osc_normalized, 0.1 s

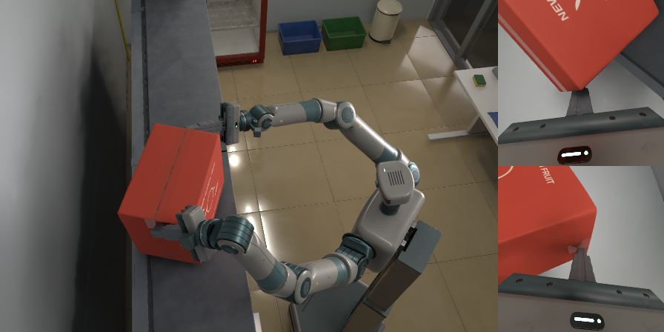R 660 374 1923, 45 86 26, 28 -41 86, 0. L 506 679 1920, 81 24 -54, -59 28 -76, 0. Camera 41 938 2930, 32 -46 -82, -81 -59 1

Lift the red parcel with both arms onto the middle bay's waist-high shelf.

[-0.001, 0.002, -0.001, 0.000, 0.000, 0.000, 1.00, 0.000, 0.000, 0.000, 0.000, 0.000, 0.000, 1.00]
